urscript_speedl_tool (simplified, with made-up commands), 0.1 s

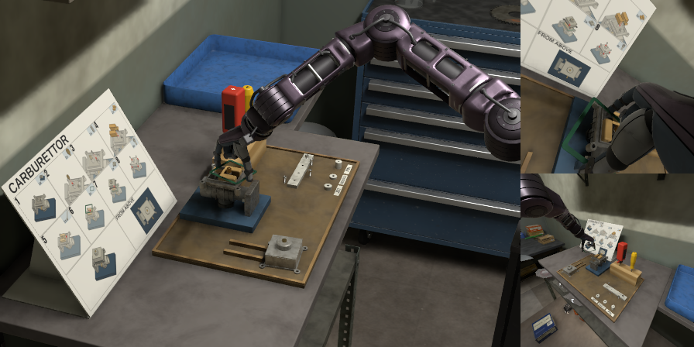R -45 942 1534, 0 100 0, -78 1 63, 50, tips 12 -4 104, 12 80 105, 6 37 54, -8 35 49, -18 35 44. Base. Camera 2002, 1 53 85, 100 -1 0

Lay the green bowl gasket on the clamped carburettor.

speedl(in_tool([-0.091, 0.103, 0.032, -0.03, 0.00, -0.66]), a=5)
rq_move(143)
set_thumb([0.000, 0.000, 0.000])
set_index([0.000, 0.000, 0.000])
set_middle([0.000, 0.000, 0.000])
set_ring([0.000, 0.000, 0.000])
set_little([0.000, 0.000, 0.000])
set_base([0.000, 0.000, 0.00])
